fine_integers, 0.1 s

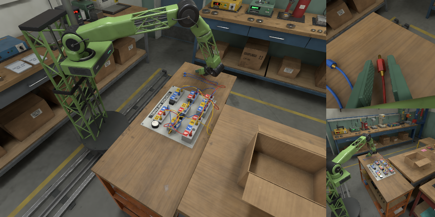R 848 353 13, -51 65 -56, 79 62 0, 26. Base. Camera 768 -945 883, -12 67 -73, 99 17 0
84762,35256,1267,-9701,-19864,-5115,2606,0,0,0

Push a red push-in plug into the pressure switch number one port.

84740,35247,1004,-9678,-19883,-5111,2606,-1,1,2
